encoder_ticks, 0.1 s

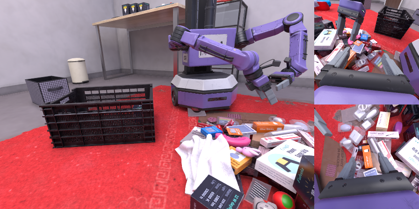R joints 96 15 62 69 118 45 -53, 610 41 229, 14 56 -82, 97 -24 0, 66. L joints 121 46 18 105 56 -50 46, 492 144 252, 18 -91 -36, -98 -17 -7, 94. Torso joints 84. Camera 1198 -544 461, -93 12 -34, 14 99 -4
3144,2218,2756,2835,3396,2556,1445,66,3419,2567,2256,3241,2684,1479,2572,94,84

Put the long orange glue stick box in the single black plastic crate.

3139,2217,2756,2833,3396,2553,1443,66,3410,2567,2259,3237,2685,1480,2566,94,59
